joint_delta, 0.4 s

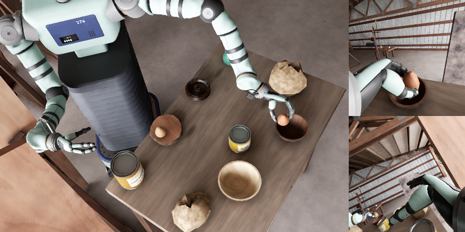R joints 36 -13 17 93 -135 87 160, 530 5 279, -19 97 -11, 92 22 32, 81, tips 13 -10 103, 18 89 104, 3 90 105. L joints 73 82 -124 69 4 -37 -147, 524 692 106, 71 4 -70, -12 -98 -18, 37, tips 13 -14 104, 18 -63 105, 3 -64 105. Torso joints 235. Camera 1201 325 1318, -55 -2 -84, 17 97 -14

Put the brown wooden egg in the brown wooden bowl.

R499500500501500501500500 L456420492335539579495486t501486498i500508498m500505499
